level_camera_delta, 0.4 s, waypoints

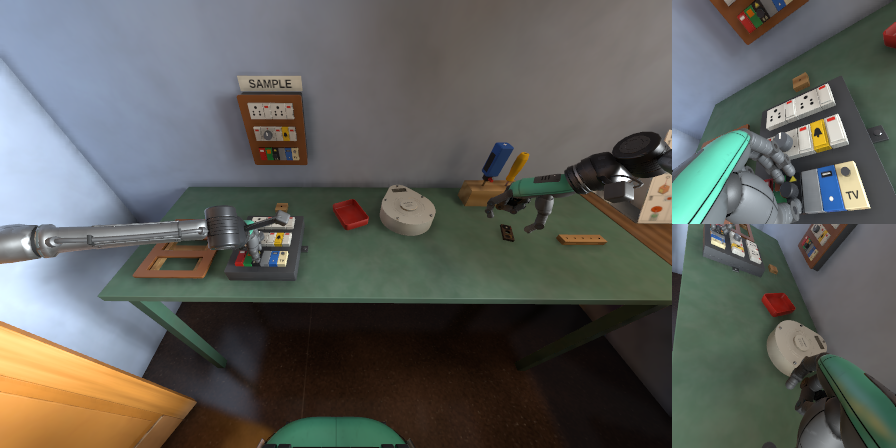R 416 371 392, 1 100 -2, -77 3 64, 43, tips 15 7 119, 15 86 119, 6 44 74, -10 40 66, -22 39 59. L -213 468 376, 2 100 0, 34 -1 -94, 23, tips 15 -28 125, 24 -66 126, 6 -66 125, -10 -40 66, -21 -39 60. Base. Head 0 38. Camera 539, 0 69 72, 100 0 0

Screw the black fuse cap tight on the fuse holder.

R500500500500500500499i500500500m500500500r500500500l500500500 L499500500499402501499t500500500i500500500m500500500r500500500l500500500 B500500500
